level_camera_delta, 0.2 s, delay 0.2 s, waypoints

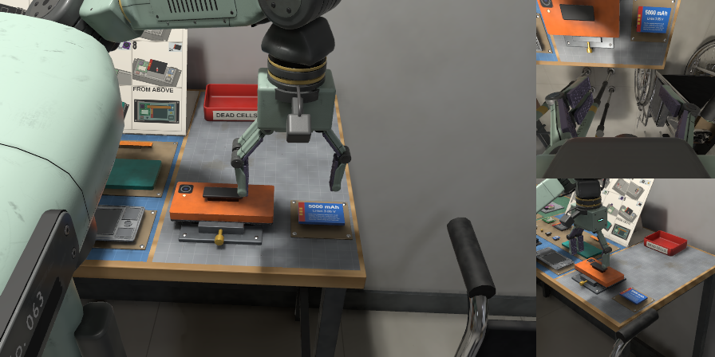R 37 396 503, 0 100 0, 100 0 1, 104. Base. Camera 559, 2 61 79, 100 -3 0

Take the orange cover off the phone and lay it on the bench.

R444546567500499500472 B499500500
